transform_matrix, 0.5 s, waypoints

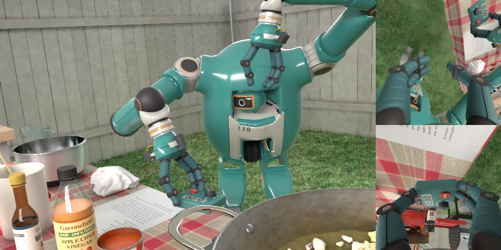R 643 -223 67, 28 33 -90, -86 51 -8, 74, tips 0 -49 145, 12 42 147, -12 42 147. L 448 -22 293, 3 -22 -98, 38 -90 21, 32, tips 0 25 145, 12 -24 147, -12 -24 147. Camera 1466 -148 401, -98 -7 -20, -6 99 -9
right matrix: -0.433 -0.858 0.277 0.643 -0.798 0.508 0.326 -0.223 -0.420 -0.079 -0.904 0.067; gripper: 0.074; thumb: 0.000 -0.049 0.145; index: 0.012 0.042 0.147; middle: -0.012 0.042 0.147
left matrix: 0.923 0.385 0.028 0.448 0.381 -0.898 -0.220 -0.022 -0.060 0.214 -0.975 0.293; gripper: 0.032; thumb: 0.000 0.025 0.145; index: 0.012 -0.024 0.147; middle: -0.012 -0.024 0.147

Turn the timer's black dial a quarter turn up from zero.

right matrix: -0.158 -0.863 0.480 0.601 -0.942 0.277 0.188 -0.278 -0.296 -0.422 -0.857 0.103; gripper: 0.059; thumb: 0.000 -0.020 0.141; index: 0.012 0.019 0.143; middle: -0.012 0.020 0.143
left matrix: 0.533 0.813 0.235 0.463 0.791 -0.379 -0.480 -0.104 -0.301 0.442 -0.845 0.250; gripper: 0.033; thumb: 0.000 0.026 0.146; index: 0.012 -0.025 0.147; middle: -0.012 -0.025 0.147
